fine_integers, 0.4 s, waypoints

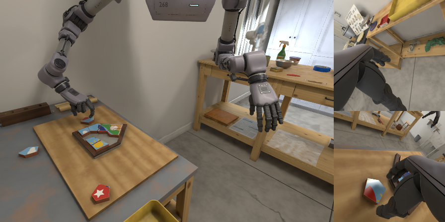R 190 -439 68, 0 0 -100, 1 100 0, 66, tips 15 6 124, 24 87 125, 5 87 125, -11 40 66, -27 38 59. L 306 321 161, -2 19 -98, -100 -2 1, 96, tips 15 12 123, 26 -105 124, 5 -106 125, -16 -106 122, -40 -102 103. Base. Camera 909 24 485, -89 -7 -46, -9 100 3
19004,-43896,6802,-176,-31398,3,6580,1474,621,12438,2415,8700,12540,500,8703,12514,-1133,4033,6592,-2709,3780,5933,30607,32098,16081,-21491,21025,2204,9600,1503,1199,12308,2592,-10543,12444,500,-10620,12530,-1612,-10634,12168,-3972,-10202,10318,0,0,0

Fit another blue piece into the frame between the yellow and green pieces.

17082,-43303,4453,-198,-31393,20,6579,1468,650,12439,2397,8718,12539,500,8720,12517,-1155,4044,6542,-2710,3779,5941,30612,32090,16085,-21492,21026,2202,9600,1500,1196,12309,2592,-10541,12444,500,-10618,12530,-1612,-10634,12168,-3972,-10201,10319,-9,19,1
